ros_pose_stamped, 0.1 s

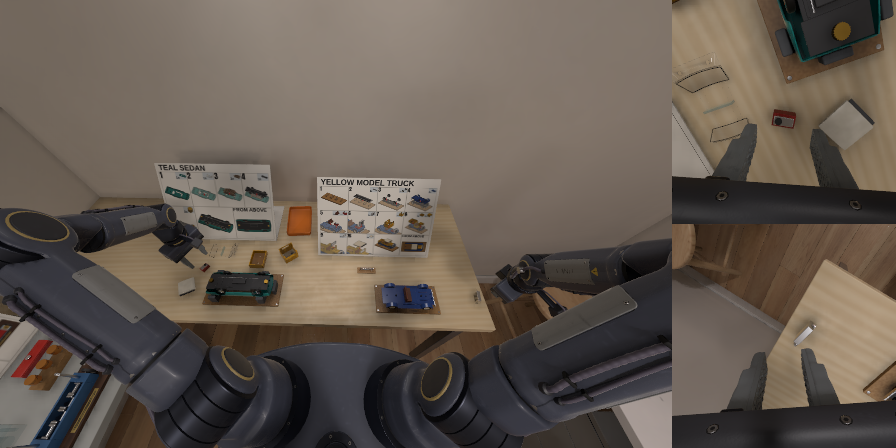R 336 -475 934, 22 -22 -95, -51 80 -30, 31. L 444 491 885, 2 -1 -100, -91 42 -2, 49. Base. Camera 49 2 1583, 62 2 -78, 3 -100 0
right_pose: {position: {x: 0.3364, y: -0.4746, z: 0.9343}, orientation: {x: -0.281, y: 0.947, z: -0.138, w: 0.077}}
right_gripper: {position: 0.0313}
left_pose: {position: {x: 0.4442, y: 0.4905, z: 0.8847}, orientation: {x: -0.538, y: 0.843, z: -0.009, w: 0.007}}
left_gripper: {position: 0.0490}
base: {forward: 0.0000, left: 0.0000, turn_left: 0.000}

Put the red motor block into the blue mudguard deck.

right_pose: {position: {x: 0.3342, y: -0.5021, z: 0.9327}, orientation: {x: -0.295, y: 0.941, z: -0.148, w: 0.071}}
left_pose: {position: {x: 0.4493, y: 0.4978, z: 0.8618}, orientation: {x: -0.519, y: 0.855, z: 0.001, w: -0.002}}
base: {forward: -0.0003, left: 0.0001, turn_left: 0.000}
